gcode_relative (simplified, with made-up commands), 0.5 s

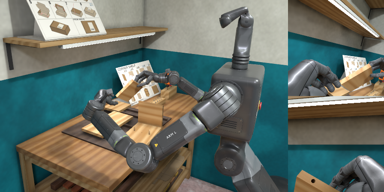R 576 -197 263, 55 63 -55, 80 -21 56, 11, tips 16 31 124, 21 56 125, 4 56 124, -12 56 121, -26 55 109. L 554 79 253, -17 -89 -43, -82 37 -44, 33, tips 15 -23 124, 21 -71 125, 4 -71 125, -13 -72 122, -27 -74 109. Base. Camera -106 1038 689, 43 -84 -34, -88 -47 3

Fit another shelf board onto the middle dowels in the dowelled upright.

T1 G91 G1 X-8.3 Y51.7 Z51.7 A12.4 B5.6 C7.2 S0.0
T1 M100 (ring) 0.0 -1.6 -1.1
T2 G91 G1 X38.8 Y-27.8 Z27.2 A-15.7 B9.6 C1.3 S33.8
